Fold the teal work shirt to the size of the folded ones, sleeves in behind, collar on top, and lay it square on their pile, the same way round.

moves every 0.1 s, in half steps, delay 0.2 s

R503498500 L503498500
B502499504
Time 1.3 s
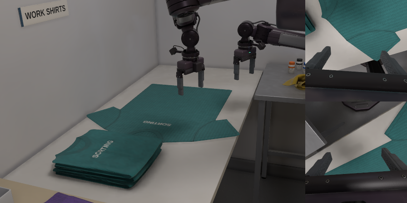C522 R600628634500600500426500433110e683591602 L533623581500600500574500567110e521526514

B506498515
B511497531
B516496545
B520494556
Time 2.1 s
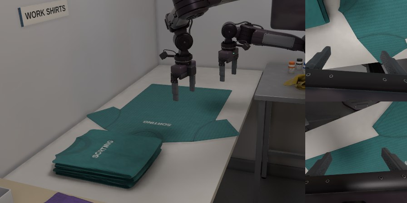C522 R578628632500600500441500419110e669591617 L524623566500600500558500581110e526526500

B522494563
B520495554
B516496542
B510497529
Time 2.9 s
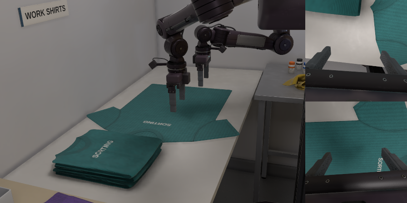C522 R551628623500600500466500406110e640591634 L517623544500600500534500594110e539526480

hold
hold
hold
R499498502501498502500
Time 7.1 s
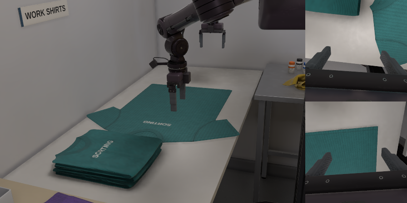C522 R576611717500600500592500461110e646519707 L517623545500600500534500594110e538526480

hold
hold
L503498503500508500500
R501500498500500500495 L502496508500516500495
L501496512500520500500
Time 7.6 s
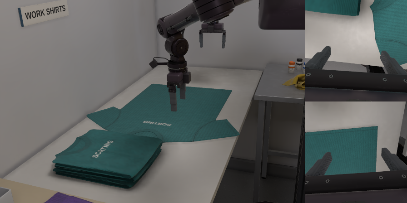C522 R576611716500600500592500461110e646519707 L517623545500600500534500594110e538526480

R502502499500500500492 L502496514500522500492
R502502499 L502496514500526500500
R503502497500500500497 L500496515500528500494
R503502497 L500496516500530500500
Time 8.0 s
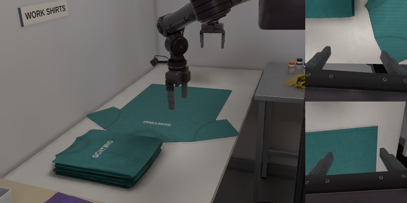C522 R576612716500600500592500461102e646519707 L517623548500600500547500588104e537526482

R501502498500500500496 L502496516500532500496
R501502498 L503496518500532500500
R501502498500500500496 L501496520502534499496
R501504498 L501494520502536501500
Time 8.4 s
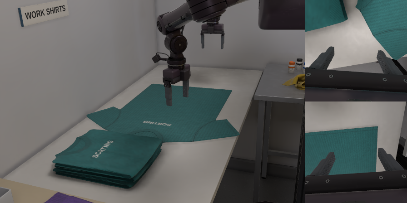C522 R576613716500600500592500461095e645519707 L517622552500600500566500575094e534527485

R501504498500500500496 L501494520501536502496e485492522
R501502498 L501494520500536500500
R501502498500500500496 L502494522500536500496
R501504498 L501496520500536500500
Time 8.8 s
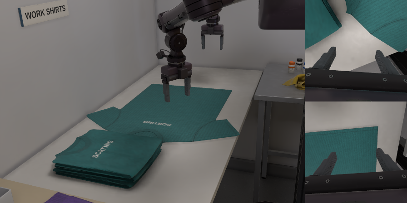C522 R576614716500600500592500461087e645519707 L517621556500600500584500555086e532526489

R501502498500500500496 L501496520500538500496
R503502497 L501494520500536500500
R503502497500500500496 L501494520500536500497
R501502498 L501494520500536500500
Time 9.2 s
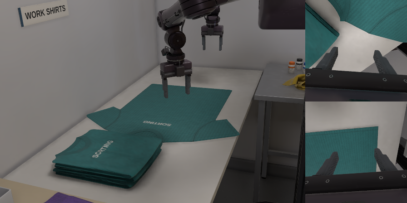C522 R576615716500600500592500461079e645519707 L517620562500600500596500528078e529525494

R501502498500500500497 L501496518500534500496
R501504498 L501496518500532500500
R501504498500500500497 L500494516502532501497e491488521
R501502496 L502494516502530501500e492492519
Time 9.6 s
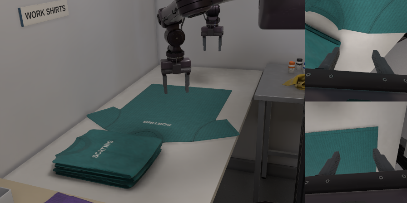C522 R576616716500600499592499461072e644520707 L517619567500600500600500501071e527525499

R501500496501500502497 L502496514500528500497e492496519
R501500496 L501496512500526500500
R501500498 L501496512500524500500
R501500498 L503498512500520500500
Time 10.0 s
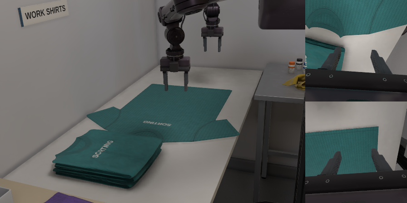C522 R576617716500600499592500461066e644520707 L517618571500600500598500478065e525523502

R501500498 L503498510500518500500
L501496504
R501498498500500500497
R501498498500500500497
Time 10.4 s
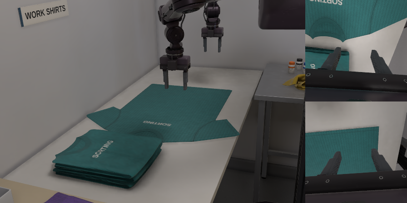C522 R576617716500600499592500461066e644520707 L517618574500600500593500462065e524523505

hold
L501500498
hold
hold
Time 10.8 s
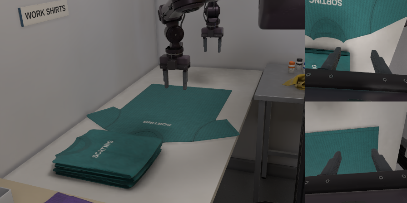C522 R576618716500600499592500461064e644520707 L517617574500600500592500462065e524523506

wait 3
L503498495
L502498493
L503498495
hold
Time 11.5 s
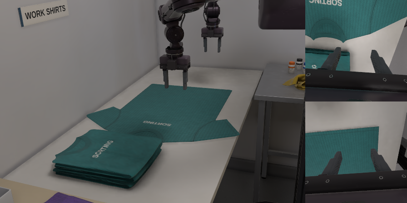C522 R576618716500600499592500461063e644520707 L517617574500600500592500462065e524523505

hold
L501500498
R501504498e492506500 L501506498e499504502
R501516496e492518500 L501516498e499516502
R501528496e492530502 L501528498e499530502
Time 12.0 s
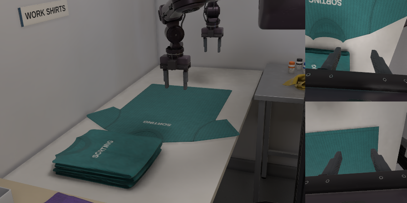C522 R576618717500600499592500461063e644520707 L517617574500600500592500462065e524523505

R501538498e494540502 L501538498e499540502
R501544498e494548500 L501546498e499546502
R503552497e490548501 L501554498e499550504
R501548498e490544501 L501550496e499546504
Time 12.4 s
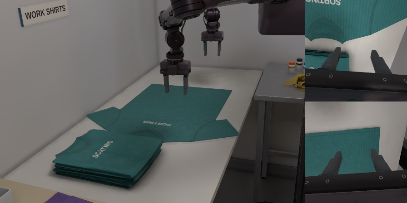C522 R576624716500600499592500461063e644526707 L517624574500600500592500462065e524529505

R501540498e492542500 L501542498e499542502
R501536498e494542502 L501538498e499540502
R503538497e494544502 L501538498e499542502
R501542498e492546500 L501542498e499544502
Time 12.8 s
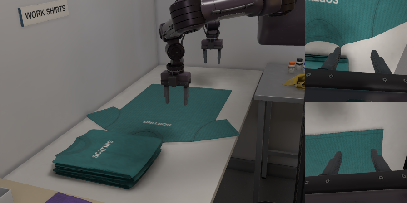C522 R576635716500600499592500461063e644535707 L517635574500600500592500462065e524539506

R501542498e492546500 L501542498e499544502
R501538498e494544502 L501540498e501544502
R501536498e494540502 L501538498e501540502
R501532498e494536502 L501534498e499534502
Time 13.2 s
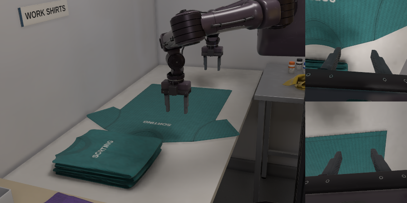C522 R576645716500600499592500461063e644545707 L517644574500600500592500462065e524548506

R501536498e492540502 L501536498e499538502
R501540498e494544502 L501540498e499544502
R501538498e494544502 L501540498e501544502
R501528498e496538501 L501530498e500536500
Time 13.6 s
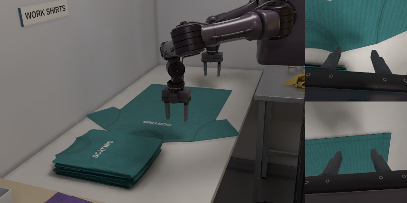C522 R576653716500600499592500461063e644554707 L517653574500600500592500462065e524557506

R503518497e496530501 L501518498e500526500
L501506498
hold
hold
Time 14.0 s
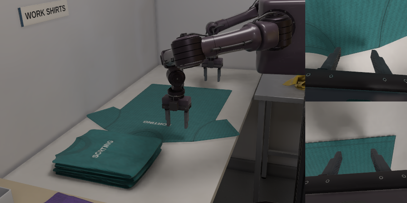C522 R577660716500600499592500461063e644562707 L517660574500600500592500462065e524565505

hold
hold
R499512498 L501514498
R501526496502500499500 L501528498
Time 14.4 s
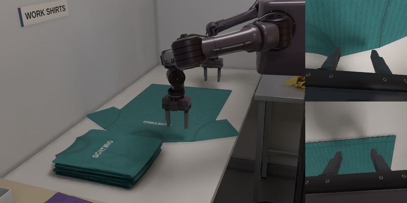C522 R577660716500600499592500461063e644562707 L517660574500600500592500462065e524565505

R501534496 L500536500500502500500
R501536498 L500536500
R501534498 L501534498
R501526496 L501530498
